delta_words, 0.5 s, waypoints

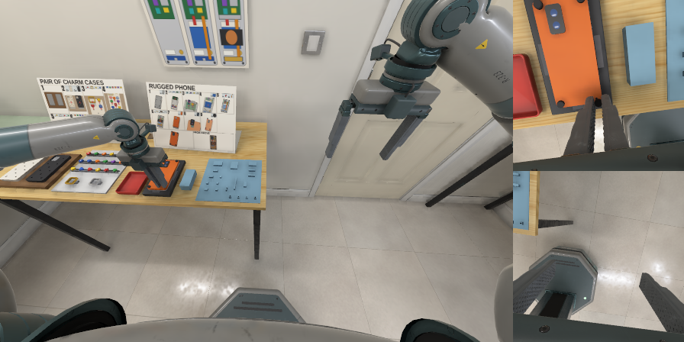R 255 292 321, 0 100 0, 100 0 -5, 128. L -364 522 398, 0 100 0, 100 0 -4, 11. Base. Camera 1381, 0 75 66, 100 0 0

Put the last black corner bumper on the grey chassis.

R right 1 L left 4 down 6 away 1 tipaway 0 close 2 B500500500
